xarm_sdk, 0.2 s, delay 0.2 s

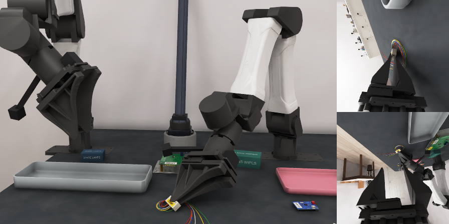R 409 -149 156, 5 67 -74, -100 6 -1, 50. L 389 31 17, 76 -36 -55, -36 46 -81, 9. Camera 981 98 310, -97 -13 -20, -13 99 -1
right.set_servo_cartesian([409.2, -149.5, 155.9, -179.0, 42.4, -92.7])
right.set_gripper_position(570)
left.set_servo_cartesian([388.8, 30.7, 17.1, -124.0, 12.6, -124.1])
left.set_gripper_position(104)

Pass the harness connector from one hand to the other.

right.set_servo_cartesian([409.2, -149.5, 155.7, -179.0, 42.4, -92.8])
left.set_servo_cartesian([390.1, 29.9, 20.8, -123.3, 12.6, -123.7])
left.set_gripper_position(274)
